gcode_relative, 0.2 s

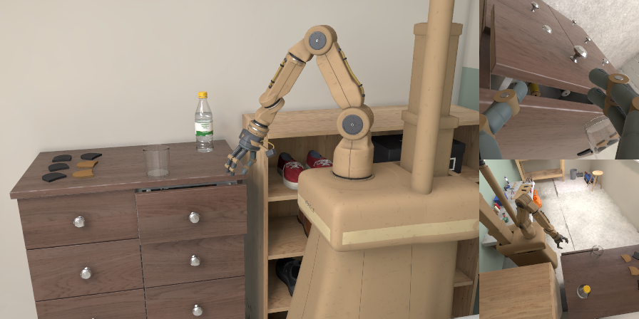R 349 -150 888, 43 -8 -90, 73 62 29, 52, tips 0 -35 122, 10 31 123, -10 31 123. Camera 590 1102 1324, -19 -94 -30, -98 20 -2

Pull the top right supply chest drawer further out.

G91 G1 X22.5 Y4.0 Z-17.1 A0.2 B-0.5 C-6.9 S41.0
M100 (thumb) 0.0 7.0 0.9
M100 (index) 0.0 -0.2 0.0
M100 (middle) 0.0 -0.2 0.0
